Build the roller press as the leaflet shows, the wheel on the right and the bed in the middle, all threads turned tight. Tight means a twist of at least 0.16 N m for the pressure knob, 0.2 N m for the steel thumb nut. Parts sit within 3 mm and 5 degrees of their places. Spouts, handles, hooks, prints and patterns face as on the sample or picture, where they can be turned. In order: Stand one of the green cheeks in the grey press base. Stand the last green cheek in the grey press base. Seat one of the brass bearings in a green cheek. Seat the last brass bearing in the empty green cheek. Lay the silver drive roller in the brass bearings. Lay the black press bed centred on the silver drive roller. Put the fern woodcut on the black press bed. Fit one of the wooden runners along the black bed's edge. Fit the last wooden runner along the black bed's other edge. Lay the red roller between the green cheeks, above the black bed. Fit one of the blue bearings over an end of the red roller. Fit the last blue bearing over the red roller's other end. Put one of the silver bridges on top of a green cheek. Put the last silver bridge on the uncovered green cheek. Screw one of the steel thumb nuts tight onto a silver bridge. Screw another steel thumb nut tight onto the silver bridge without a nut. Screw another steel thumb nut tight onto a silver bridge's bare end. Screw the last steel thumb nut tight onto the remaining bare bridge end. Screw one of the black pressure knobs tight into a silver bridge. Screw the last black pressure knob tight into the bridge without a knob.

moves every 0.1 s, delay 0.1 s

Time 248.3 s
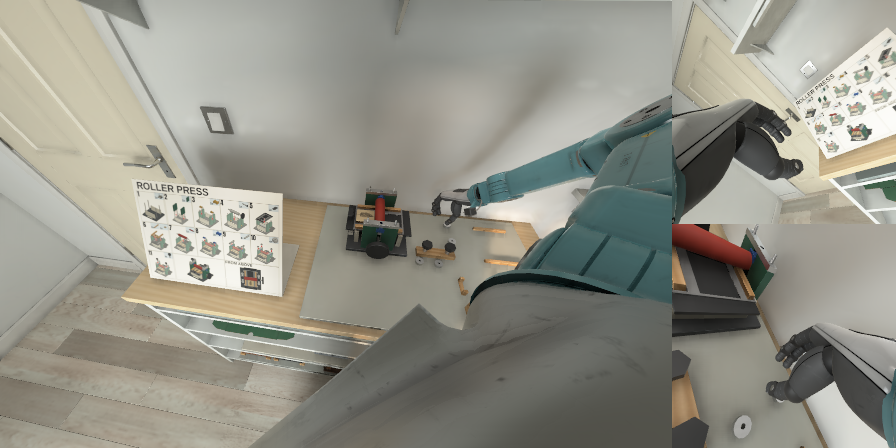C547 R592636383499600500458500591034t515522624i524571625m506571625e605535316 L379580271491588546517547413040t515481624i524425625m506426625e392571159 E464547

R521511508500496499500e510538486
R513507505
R506504502
hold
hold
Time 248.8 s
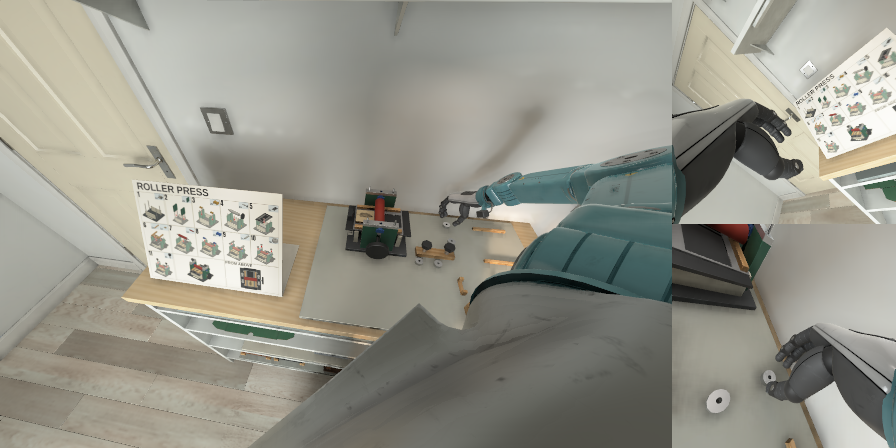C547 R601642387500600500453500588034t515522624i524571625m506571625e607550312 L379581271491588546517547413040t515481624i524425625m506426625e392571159 E464547

hold
R501501500
R501509500
R501517500
R500519500
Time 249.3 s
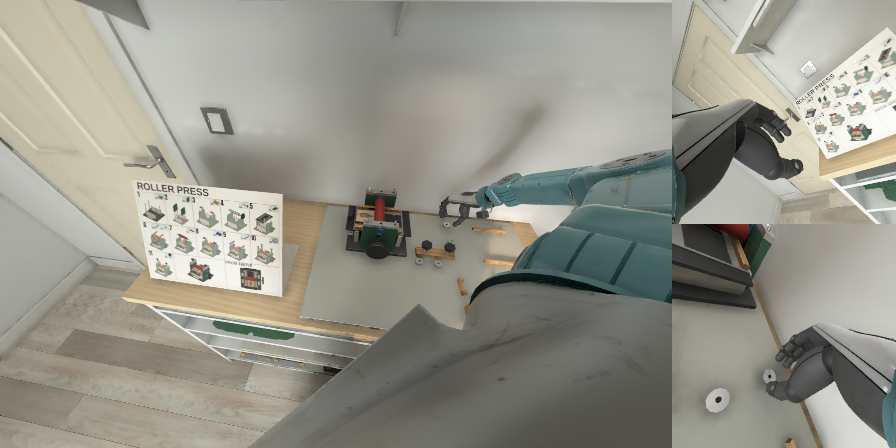C547 R601643387500600500452500588034t515522624i524571625m506571625e607552312 L379581271491588546517547413040t515481624i524425625m506426625e392571159 E464547

R500516501
R500509500
hold
R500500500
hold
